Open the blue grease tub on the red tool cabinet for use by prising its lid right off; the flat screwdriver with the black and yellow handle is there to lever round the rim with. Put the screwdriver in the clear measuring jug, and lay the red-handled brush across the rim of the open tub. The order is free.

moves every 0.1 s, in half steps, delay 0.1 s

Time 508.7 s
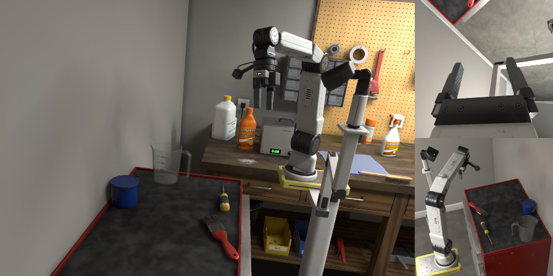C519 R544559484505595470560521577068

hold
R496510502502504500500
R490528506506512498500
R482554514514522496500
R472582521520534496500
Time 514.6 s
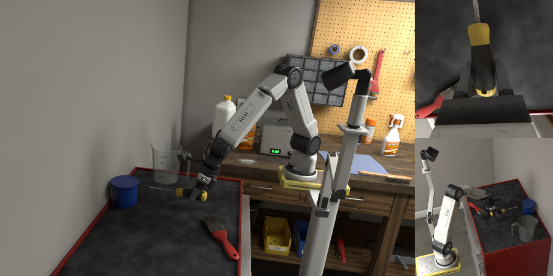C519 R498645505461592504510500599033

hold
hold
R490498502
R478496506
R478498506
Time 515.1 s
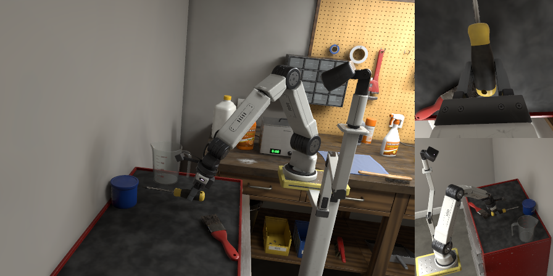C519 R496645506461592504511500599033

R484498502
R490500500
R492500500
R496496500500500502500
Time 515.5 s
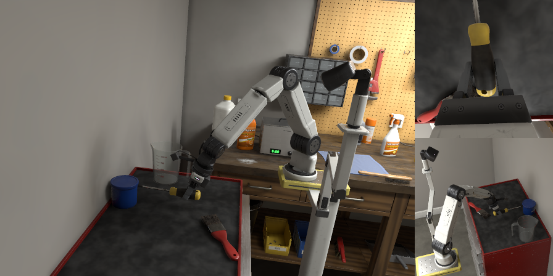C519 R493645506461592504511500599033

R500494500
R500494500
R498494500
R494492500
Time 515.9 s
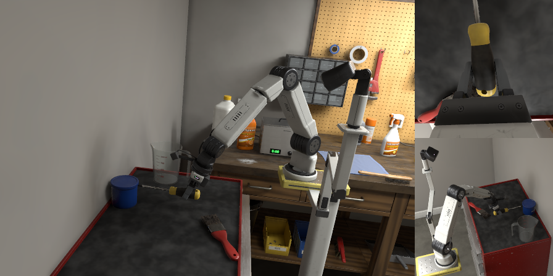C519 R493644506461592504511500599033

R492492500
R492492500
R494492502
R494494502
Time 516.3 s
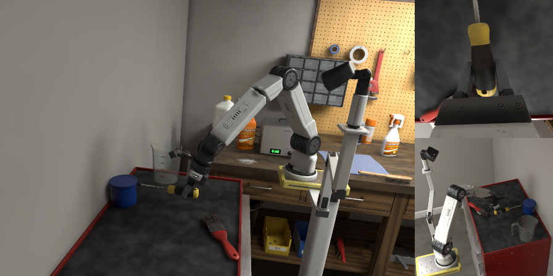C519 R492643506461592504511500599033

R494494500
R494496500
hold
R494498500
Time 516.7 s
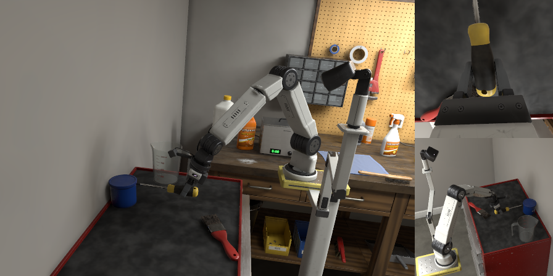C519 R491642506461592504510500599033

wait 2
R492498500
R490498500
R488496500
R486492502500500500500
R486476504500500490500
R490460502498502476500
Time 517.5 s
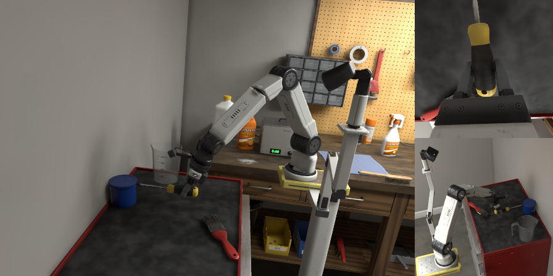C519 R491642506462592504510500599033

R488452502495502470500
R484452502495502470500
R482452502497502470500
R482454502497502472500
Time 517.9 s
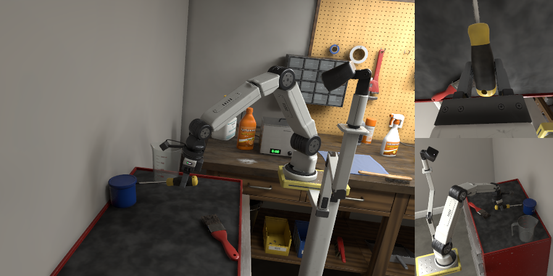C519 R490633506483599502510500600033

R488472502498502484500
R498490502
R506498502
R510498500
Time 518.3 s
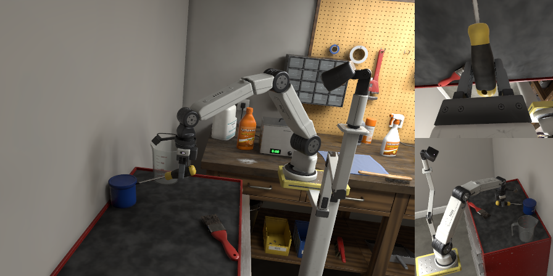C519 R489626506497600500510500599033

R506496500500500500500
hold
R500500500
R502506500
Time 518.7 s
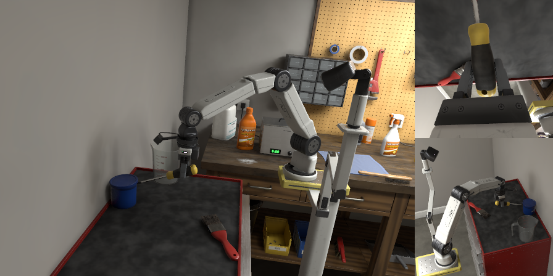C519 R490625507497600500511500599033

R508510498
R516508498
R524504498
R528500497
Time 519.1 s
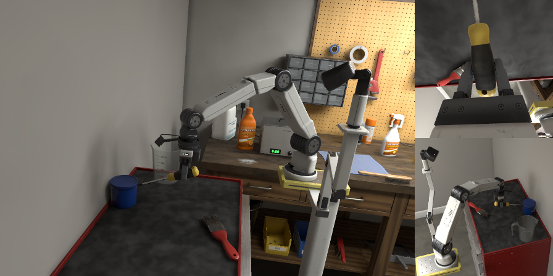C519 R492627506497600500511500599033

R520500498
hold
hold
hold
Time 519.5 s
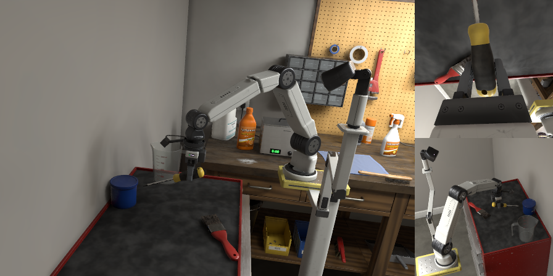C519 R496627506497600500511500599033

R506482500
R510464504502496500500
R502444522508484500500
R489428550516468498500
R473424576522454496500
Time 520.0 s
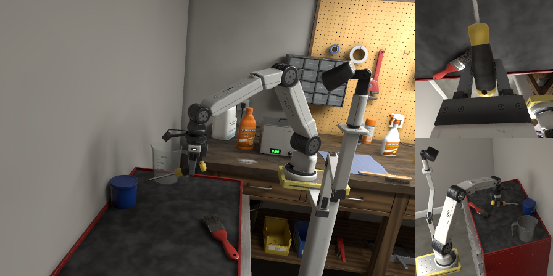C519 R497620508497600502506498600033

R466430593528446495500
R462434599532444491500
R462436605532444487500
R464440609532446481500
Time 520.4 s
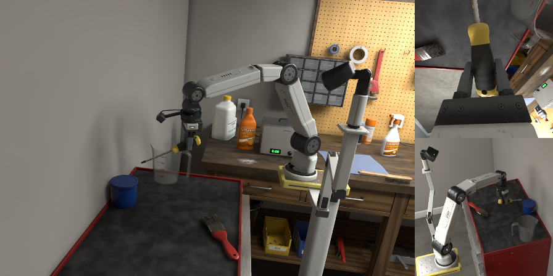C519 R490605526497598520469480593033

R466442611534448477500
R468444615533450471500
R470446617533452465500
R478450620531456461500
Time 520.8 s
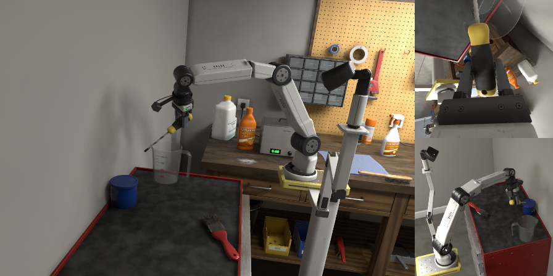C519 R483592550501591542432470567033

R482454620529460457500
R486460616525466454500
R490470606521474454500
R495478580515482464500
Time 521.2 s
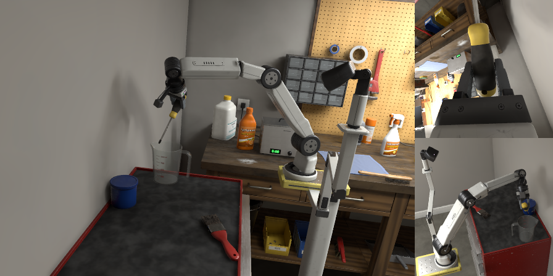C519 R479582575512578562409484538033

R497486552510488476500
R496494526504492486500
R496500510
R500500500500500500500
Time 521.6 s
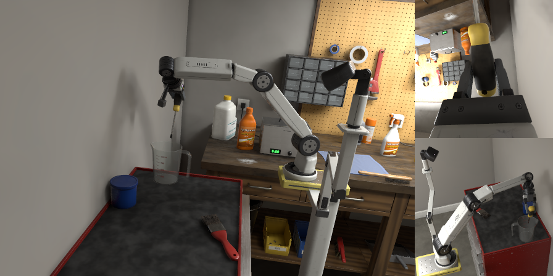C519 R478579588521569569404499529033

hold
hold
R498514494
R496532488
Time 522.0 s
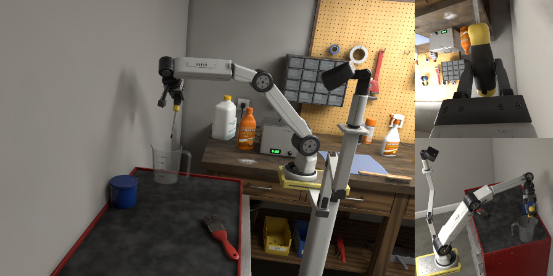C519 R478579588521569569404500529033

R494556478
R491576470
R489590464
R489592464
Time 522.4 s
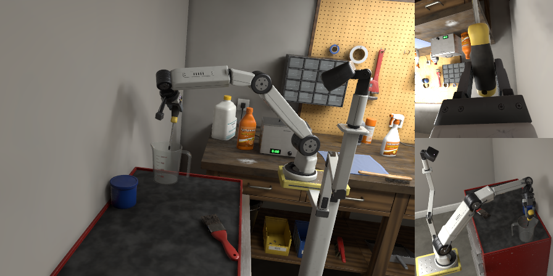C519 R476593583521569569404500529033

R489590464
R493584466500500502500
R495566472
R496550480
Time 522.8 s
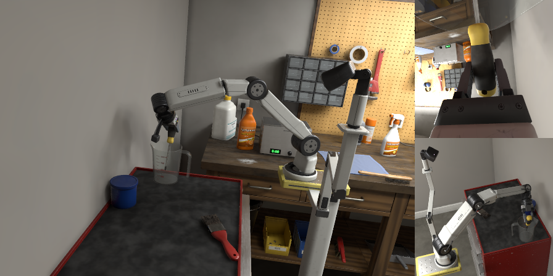C519 R474611576520569570404500529033

R496538486
R496530488500500500519
R496516492
hold
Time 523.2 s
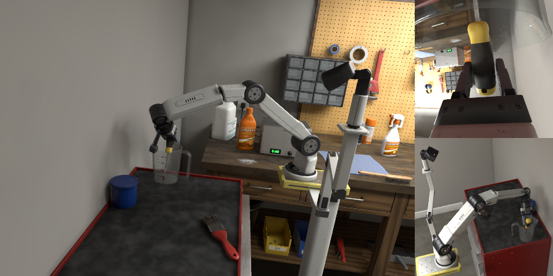C519 R474619573520569570404499529037

hold
hold
hold
R498486490
R494470478500500498500
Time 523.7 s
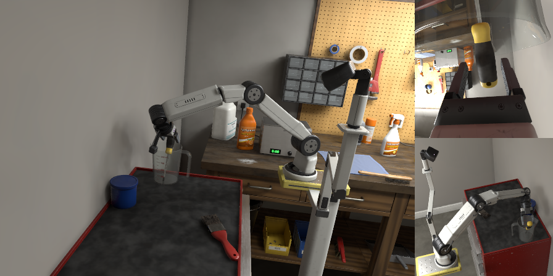C519 R473619572520569570404499529052

R489452464
R485444454500496496500
R483460446508480488500
R483486444516462480500
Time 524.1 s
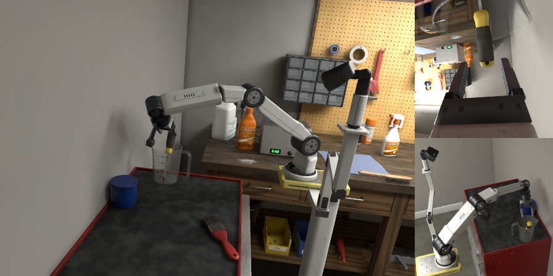C519 R471609564520568570403502526052

R483510444522452474500
R483522448523448472500
R483528450525448470500
R485528450527448467488
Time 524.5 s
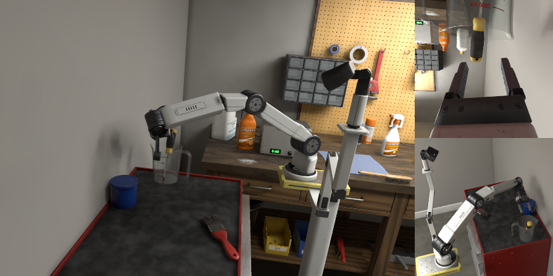C519 R467611552504553585402520492052

R485530448527450467500
R485530446527452467483
R485528444529452467500
R485526442531454467500
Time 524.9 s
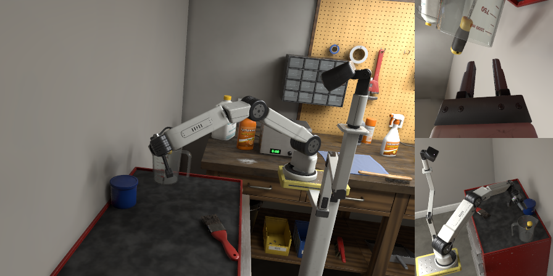C519 R464617541482536592418547466026

R487526440533456467500
R487526438533456467500
R489528436535456469500
R491528436537456469500
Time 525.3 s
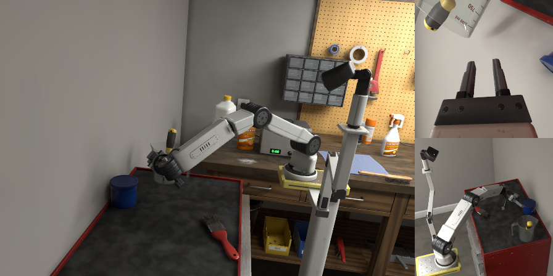C519 R461623528459521589446573458026

R493528434539458469500
R493526432539460469500
R495526430541460471500
R497526430544460473500
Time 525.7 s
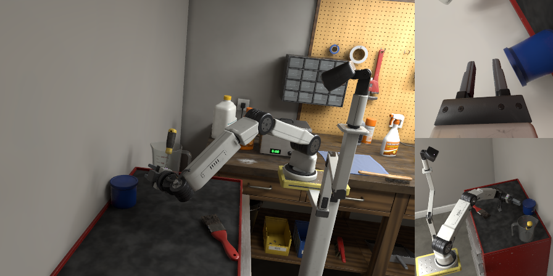C519 R459629514436508576477593471026

R499528432542462475500
R499528440538466477500
R491528466526478486500
R484526490514490492500
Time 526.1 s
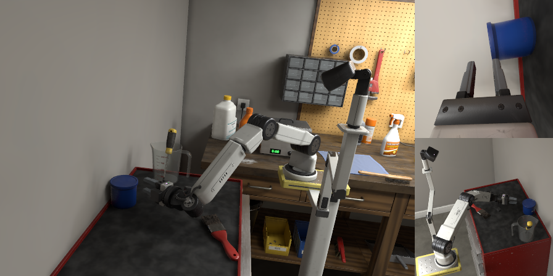C519 R459635500419501558498600496026

R488518502
R496506502500498500500
hold
hold
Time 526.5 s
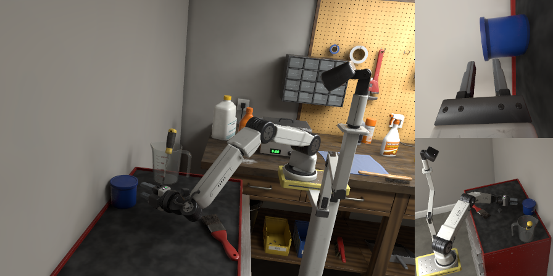C519 R457638500417500556501600500026

R486498510
R472498521500502500500
R468500525
R472500523
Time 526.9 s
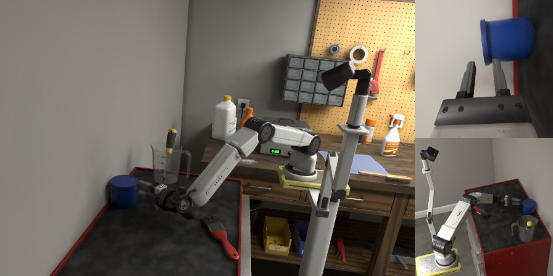C519 R453637503418500557500600500026

R476500518
R482500512500500502500
hold
hold
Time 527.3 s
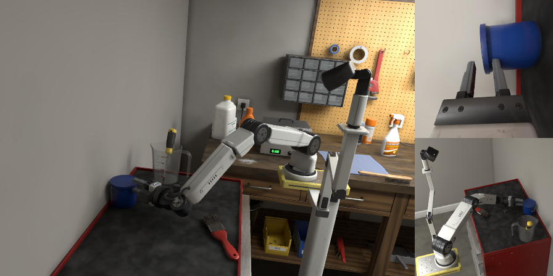C519 R449637506418500557500600500026

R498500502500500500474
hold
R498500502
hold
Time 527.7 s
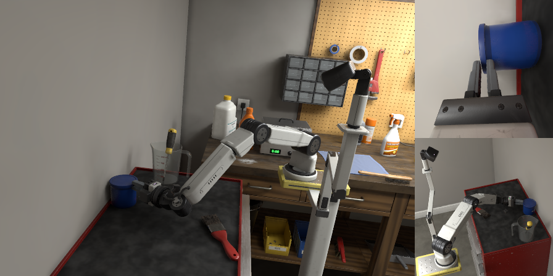C519 R449637506418500557500600500009

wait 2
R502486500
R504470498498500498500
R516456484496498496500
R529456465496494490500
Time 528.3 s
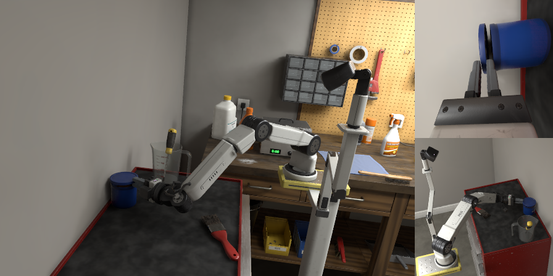C519 R450633506417501556500600499009

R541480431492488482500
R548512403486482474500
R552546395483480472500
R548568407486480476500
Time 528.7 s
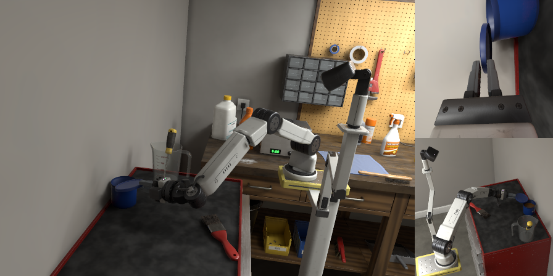C519 R459632490413517547515599492010

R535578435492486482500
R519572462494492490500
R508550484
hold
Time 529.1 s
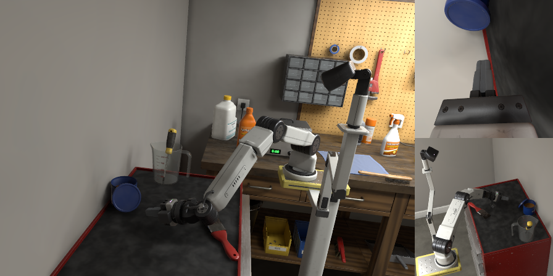C519 R465647478412529538527596488000

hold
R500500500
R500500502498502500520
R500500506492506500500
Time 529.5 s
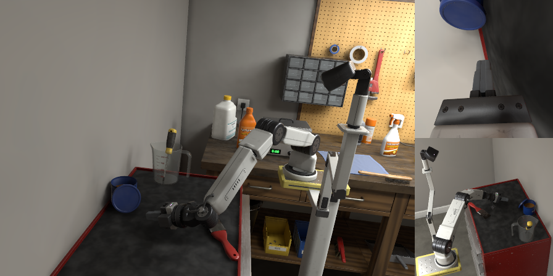C519 R465648477412530538527596488000

R498498514482514498500
R498498522468524499500
R499498530458532499500
R501498532452538499500
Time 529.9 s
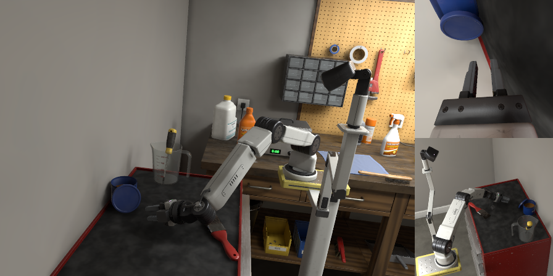C519 R465648481418537543525591468020

R501496532450540499500
R501498532450542499500
R501498530452542499500
R501496528452544501500
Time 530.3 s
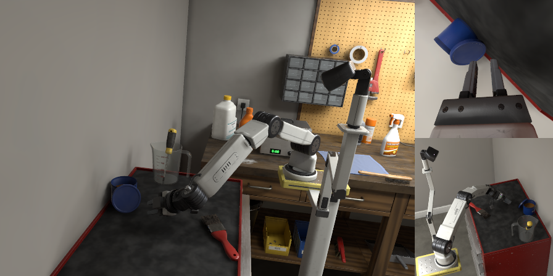C519 R465648488432555549510573432020

R502496526452546503500
R502498524454546503500
R502498522456546503500
R502498520458548503500
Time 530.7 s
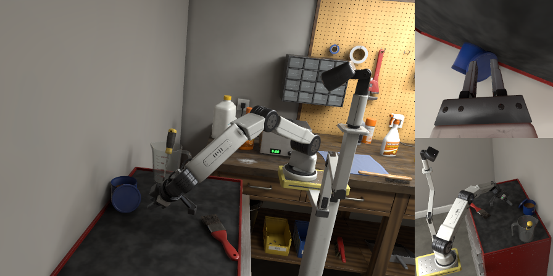C519 R466647493448571547482545412020

R504496518458550503500
R502494518460550503500
R502496516460550503503
R502496514460552503500
